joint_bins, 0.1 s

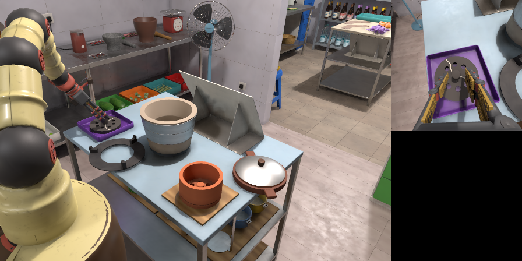R joints -60 50 23 62 -48 44 -73, 549 601 874, 53 -11 -84, -21 -98 -1, 46. Torso joints 267. Base. Camera -98 -590 1569, 64 57 -52, 67 -74 1

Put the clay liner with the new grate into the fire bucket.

129 117 132 138 127 127 134 90 128 128 128 128
